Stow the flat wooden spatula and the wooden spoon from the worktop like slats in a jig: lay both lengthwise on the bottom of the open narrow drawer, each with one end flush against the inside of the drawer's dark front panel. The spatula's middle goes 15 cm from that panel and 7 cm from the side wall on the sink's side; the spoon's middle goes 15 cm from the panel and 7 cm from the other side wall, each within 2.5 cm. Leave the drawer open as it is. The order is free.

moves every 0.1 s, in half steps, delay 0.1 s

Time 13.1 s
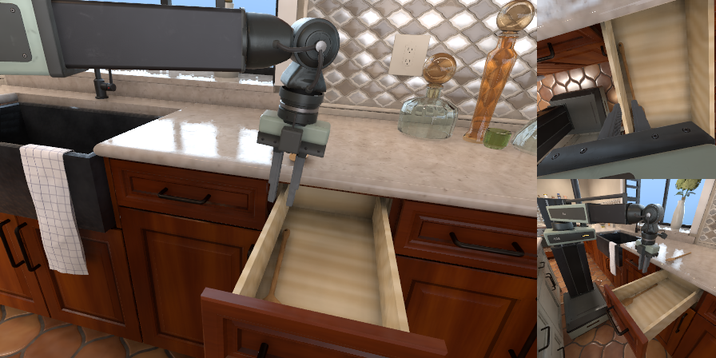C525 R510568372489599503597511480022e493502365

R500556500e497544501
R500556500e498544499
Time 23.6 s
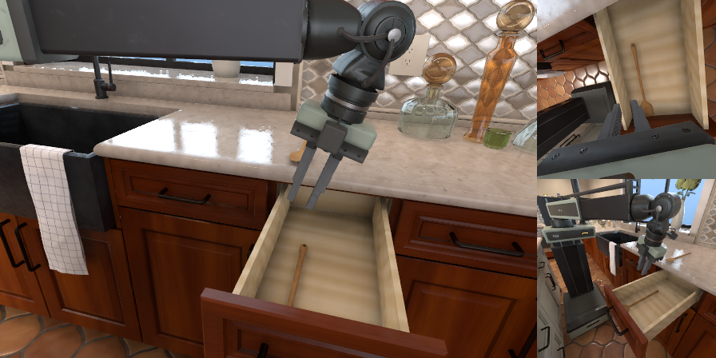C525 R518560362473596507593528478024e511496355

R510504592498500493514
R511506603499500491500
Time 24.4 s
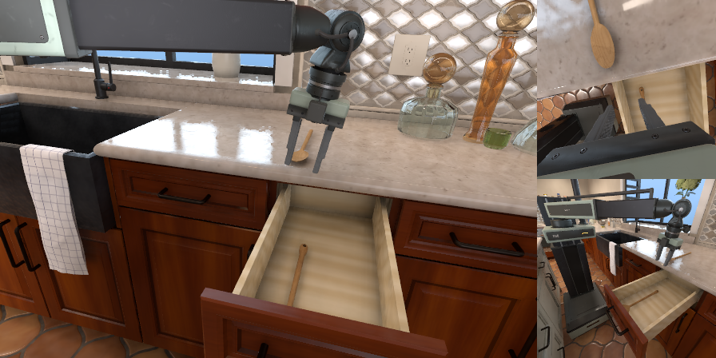C525 R522562404484599504596516478057e509496390

R513504604499500491500
R511502601499500491500
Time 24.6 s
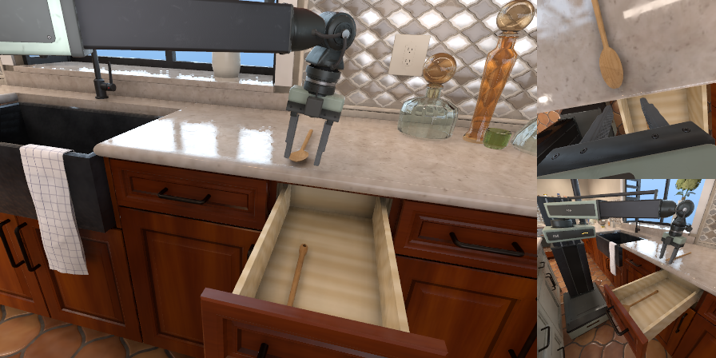C525 R523562415487599503597513478057e508496401

R511500601500500489500
R511500601500500489500
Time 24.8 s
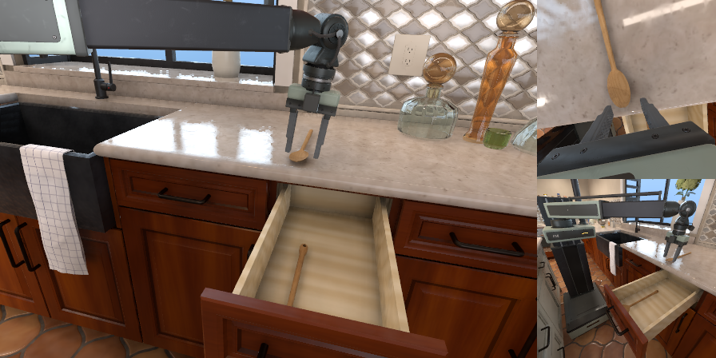C525 R524563429492600502597509478057e507496417

R511500601499500491500
R510502592499500491500
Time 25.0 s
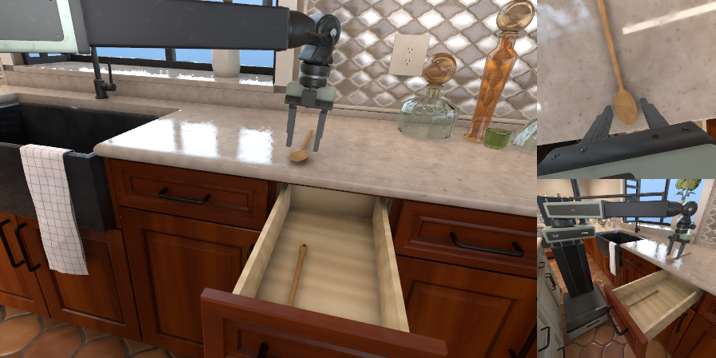C525 R525562437494600501597506478057e507496422

R510502580501500492500
R507500560500500494500
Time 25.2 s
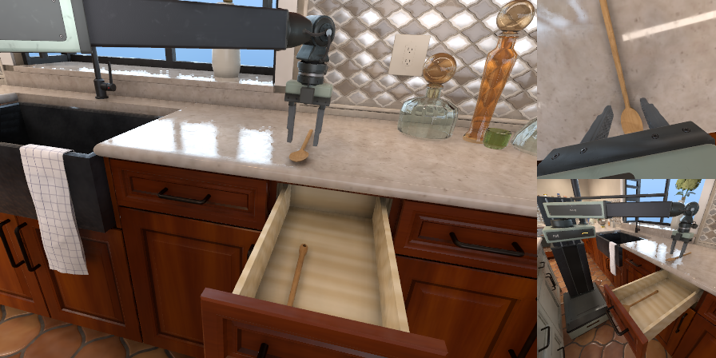C525 R526563447497600501597503478057e506496432

R505500540
R501500522
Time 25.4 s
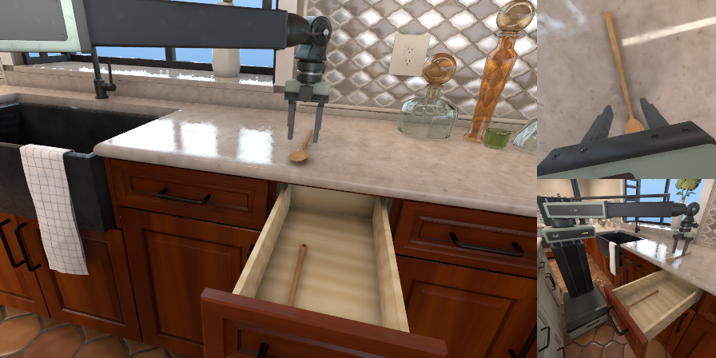C525 R526563453499600500598501478057e506496438

hold
R500500500
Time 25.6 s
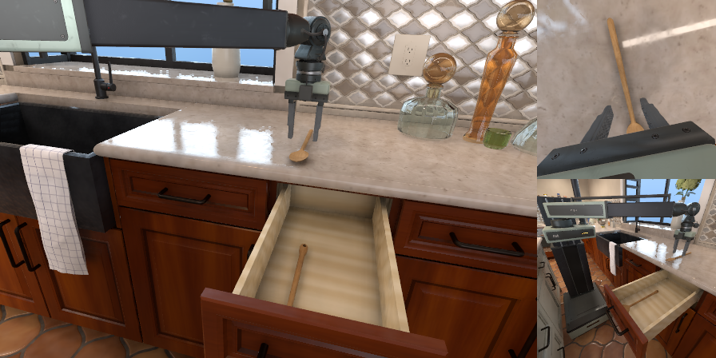C525 R526563455499600500598501478057e506496441

hold
hold
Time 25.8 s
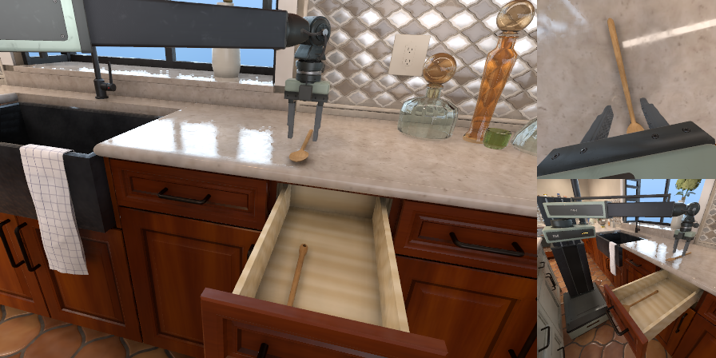C525 R527563455499600501598501478057e506496441

R500510500e498510499
R500522500e497524501
R500530500e497530501
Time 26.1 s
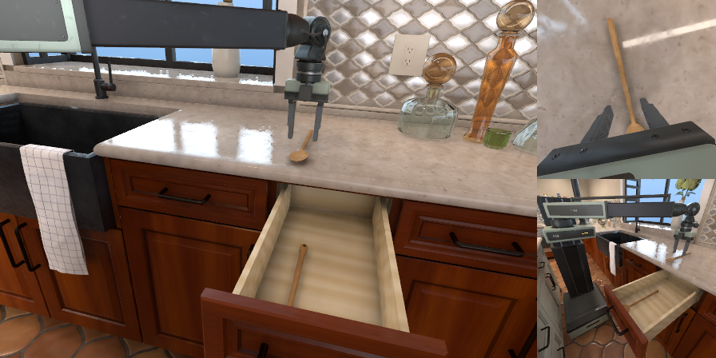C525 R527563455499600501598501478057e506496441

R500524500e498526499
R500512500
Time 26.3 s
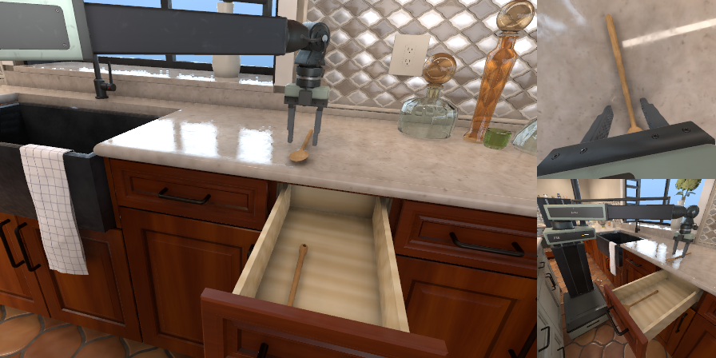C525 R527567455499600500598501478057e506500441

hold
hold
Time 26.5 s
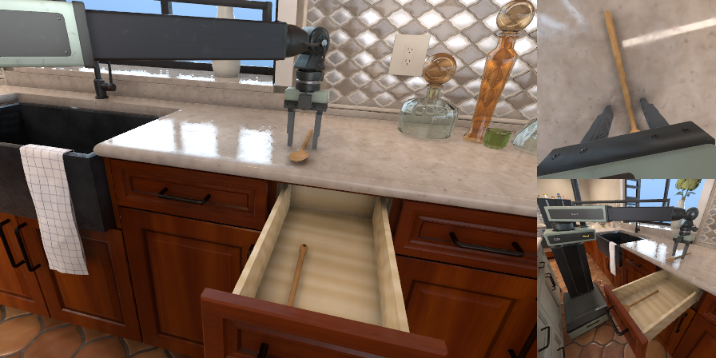C525 R527568455499600501598501478057e506501441

hold
R503498499500500500473
R507498498500500500460
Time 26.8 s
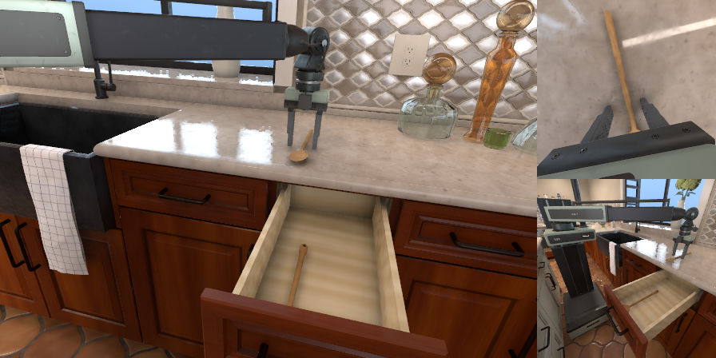C525 R527568455499600501598501478057e506501441

R505500498500500500460
R502500501500500500460
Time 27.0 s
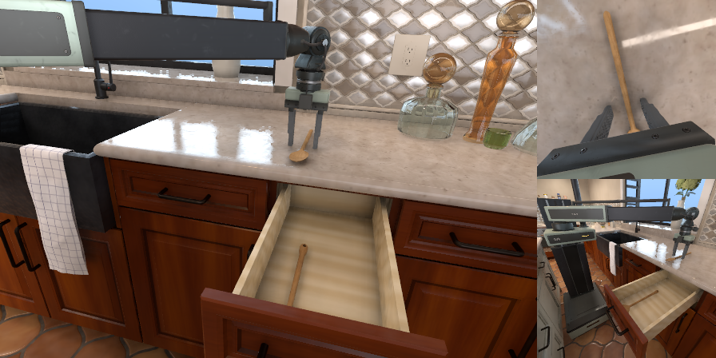C525 R527568455499600501598501478055e507501440

R500500500500500500476
hold
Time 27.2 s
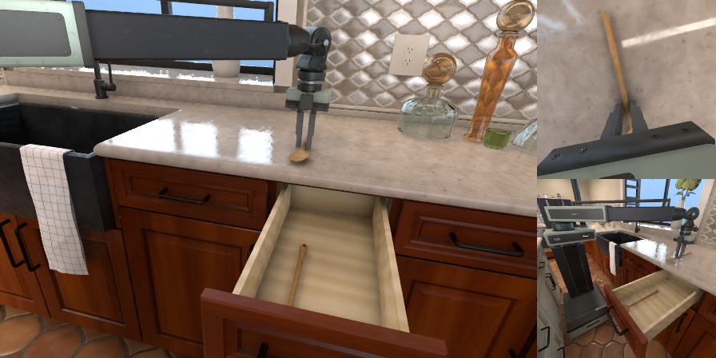C525 R528568455499600501598501478017e507501440

hold
hold
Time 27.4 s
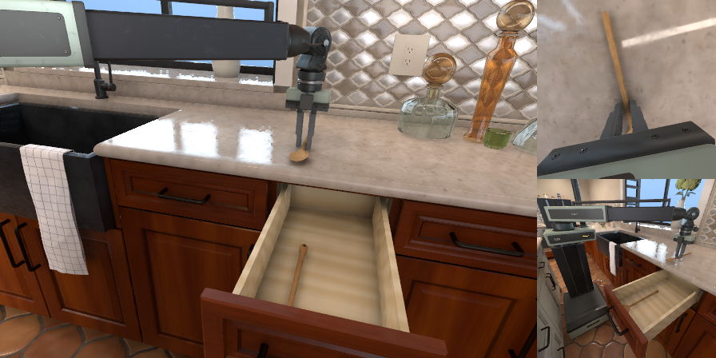C525 R528568455499600501598501478010e507501440

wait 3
R500494500
R500484500e497484501
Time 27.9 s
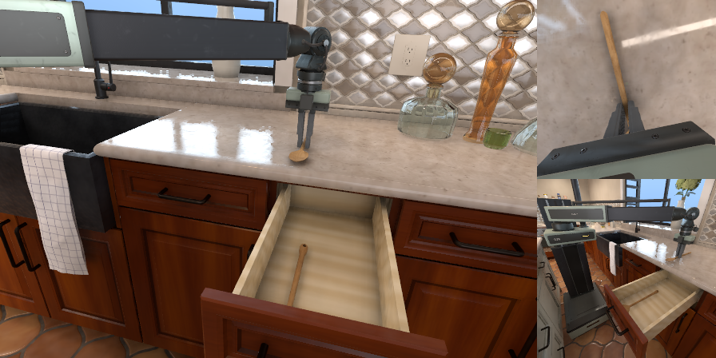C525 R528568455499600501598501478010e507501440

R500472500e497472501
R500470500e497470501
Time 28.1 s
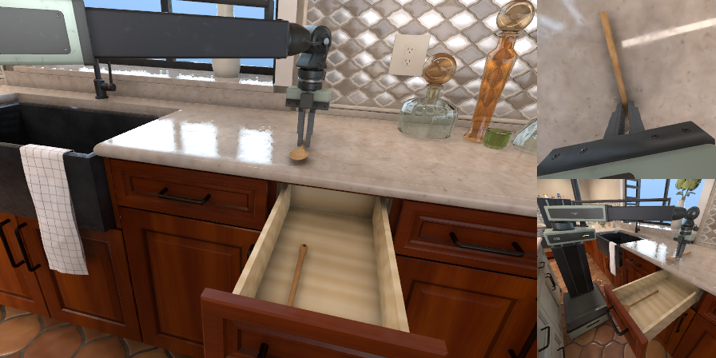C525 R528566455499600500598501478010e507498440

R500480500e497480501
hold
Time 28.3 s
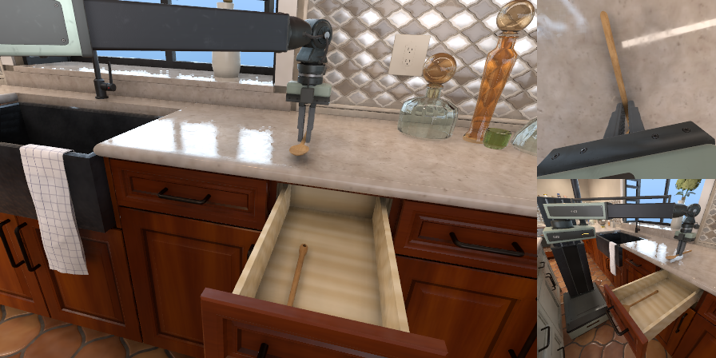C525 R528563455499600500598501478010e507496440

hold
hold
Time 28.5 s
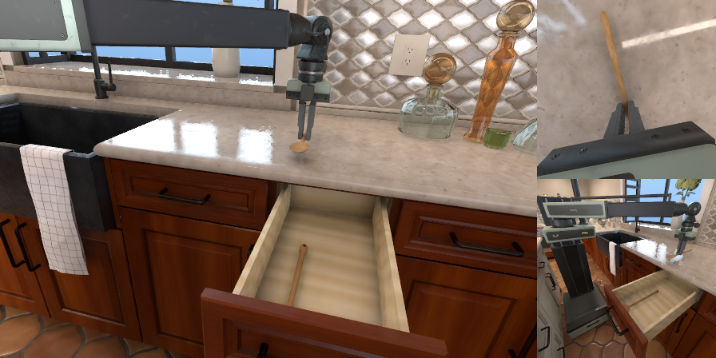C525 R528563455499600500598501478010e507496440

hold
R502498477
R504498451
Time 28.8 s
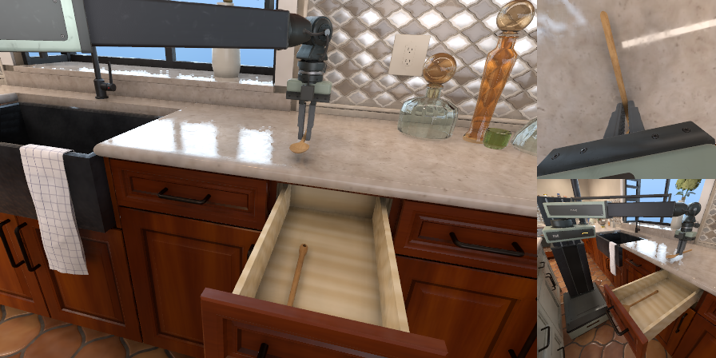C525 R528563455499600500598501478010e507496440

R508500422
R511500402
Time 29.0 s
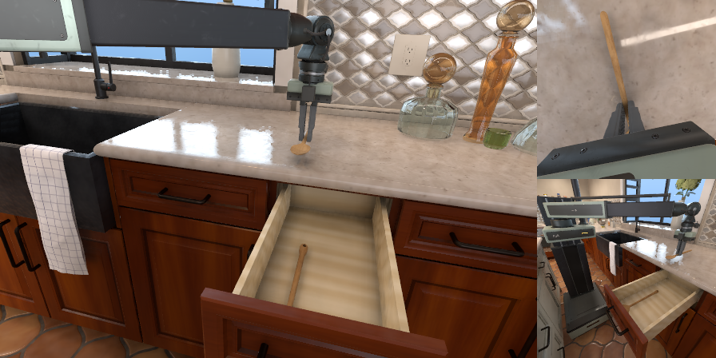C525 R528563448499600501598501478010e508496431

R512500392498502499500
R512498392
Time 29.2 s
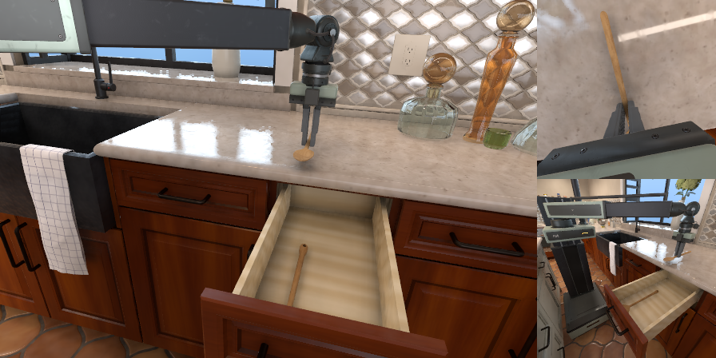C525 R530563436499600501597501478010e508496421

R512500392
R511500389
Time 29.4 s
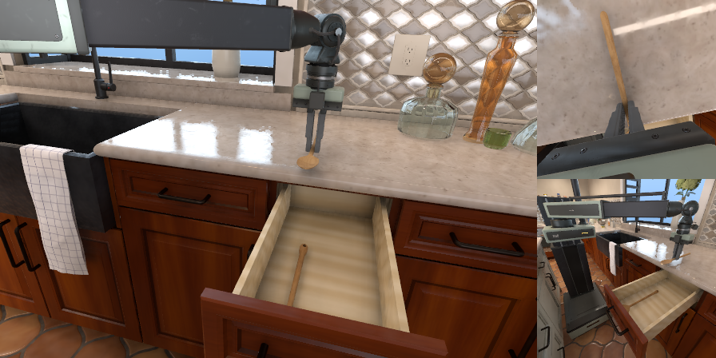C525 R531563427500600501597500477010e509496416

R510500391
R512500392
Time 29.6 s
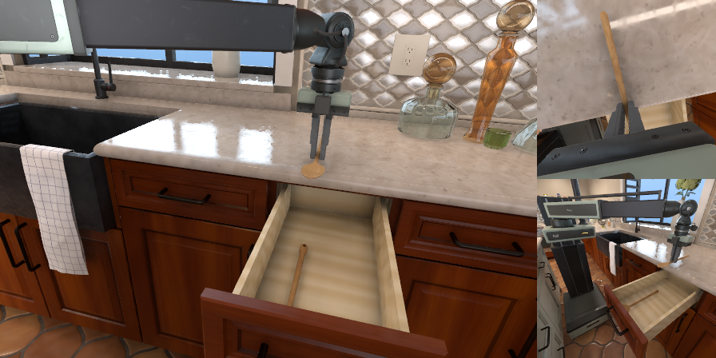C525 R533563412500600501597500477010e510496400

R512500392
R512500394
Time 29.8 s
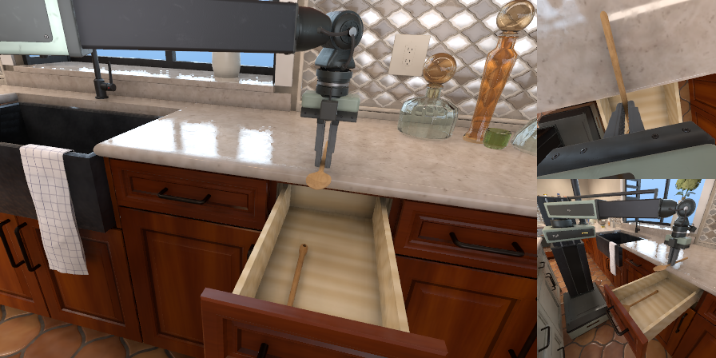C525 R534563400500600501597501477010e511496389

R512500394
R512500392
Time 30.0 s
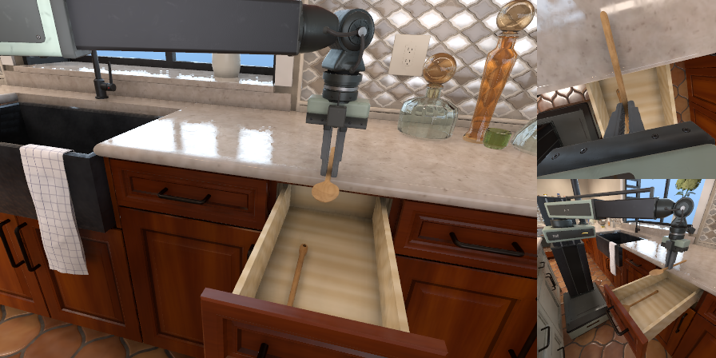C525 R536563389500600500597500477010e512496379

R512500392
R512500394
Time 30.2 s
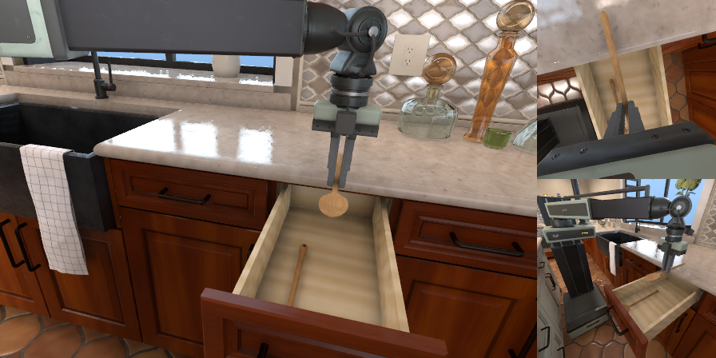C525 R537563380500600501597501477010e513496374

R509500406
R508500416
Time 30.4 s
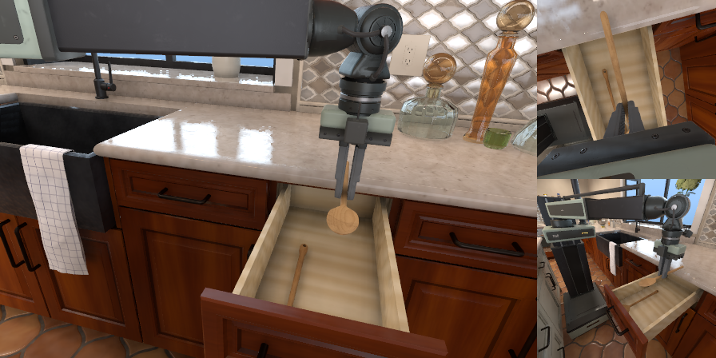C525 R539563368500600501597501477010e514496364

R507500437
R504500457
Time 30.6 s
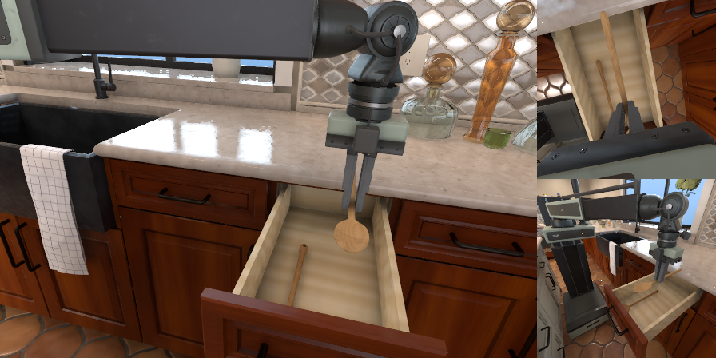C525 R540563359500600500597501477010e515496355

R503500478
hold
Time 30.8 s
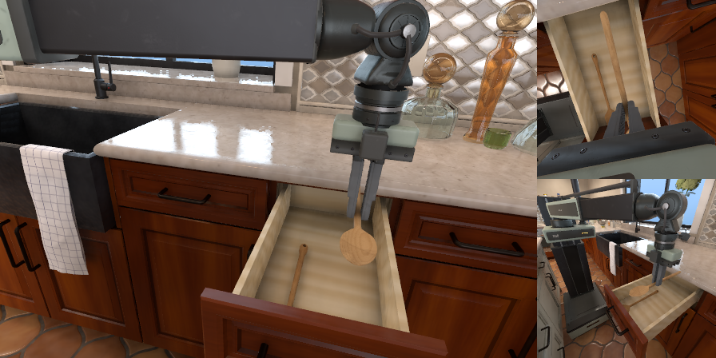C525 R540563354500600500597500477010e515496351

R500500500
hold
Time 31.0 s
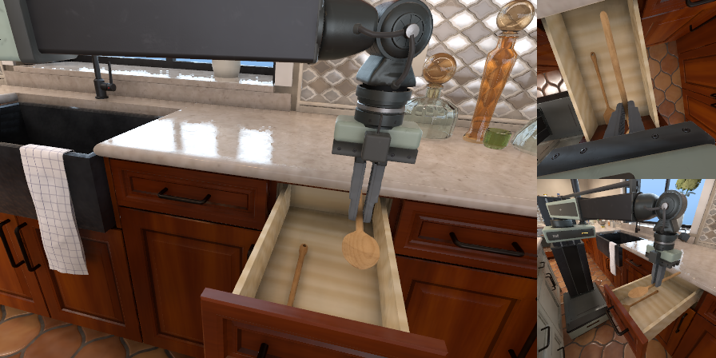C525 R541563353500600500597500477010e516496350

hold
R499506502e501506498
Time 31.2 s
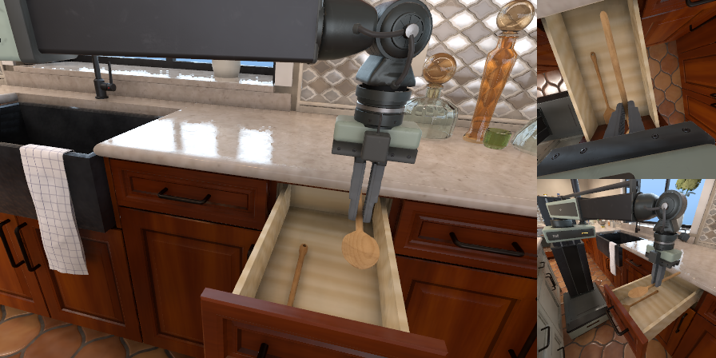C525 R540563353500600500597500477010e516496350

R499516502e501518498
R500528500e501528498
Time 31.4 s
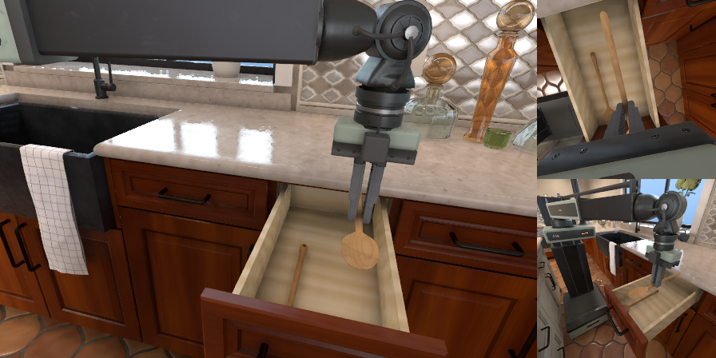C525 R540564353500600500597500477010e516496351

R500538500e501536498
R500548500e501542498
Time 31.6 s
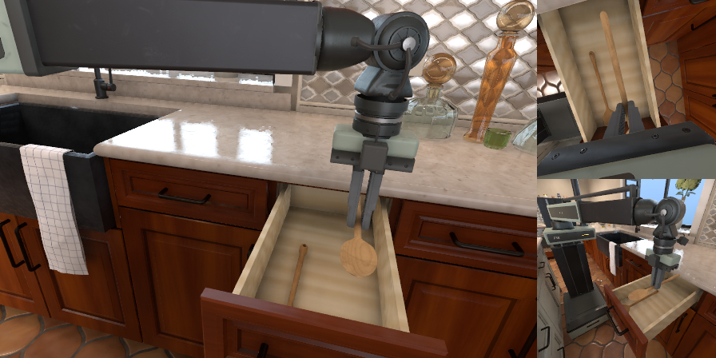C525 R540567353500600500597500477010e516499351

R500556500e501544498
R500556500e501544498
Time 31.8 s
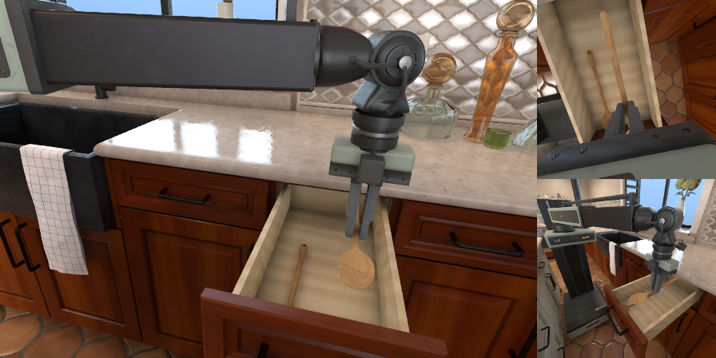C525 R540573353500600500597500477010e516506351

R500558500e501544498
R500556500e501544498
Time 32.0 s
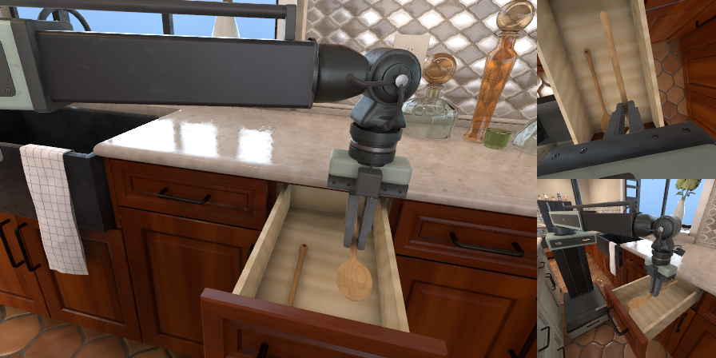C525 R540577353500600500597500477010e516509351

R500554500e501544498
R500558500e501544498
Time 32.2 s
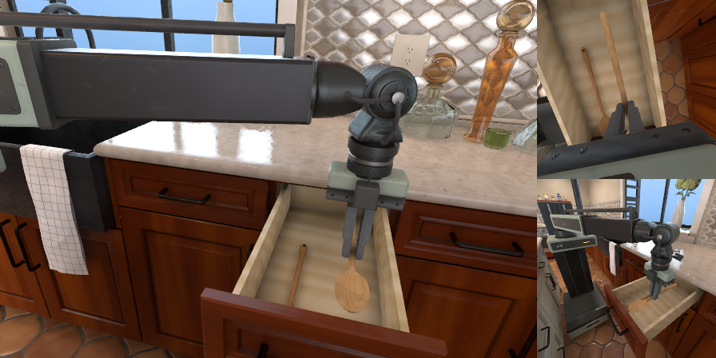C525 R540583353500600500597500477010e516516350

R500556500e501544498
R500558500e501544498
